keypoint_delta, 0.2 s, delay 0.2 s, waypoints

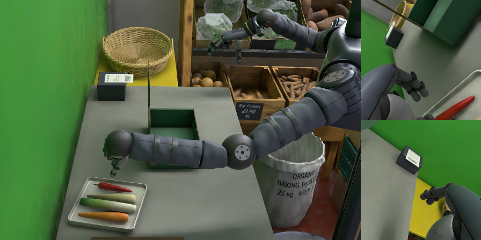R 217 773 1762, -21 98 2, -97 -21 8, 96, tips 15 -12 123, 23 106 124, 6 107 126, -10 40 66, -21 39 60. L -150 868 1126, -30 94 14, -13 11 -99, 28, tips 15 -26 124, 24 -67 125, 6 -69 125, -10 -40 65, -22 -39 59. Base. Camera 954, 3 52 85, 100 -5 0

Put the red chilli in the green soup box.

R500500501500500498500500498t500501500i500500500m500499500r500499501l500500500 L500515499498499503496500494t500499500i500500500m500502499r500500500l500500500 B500500500
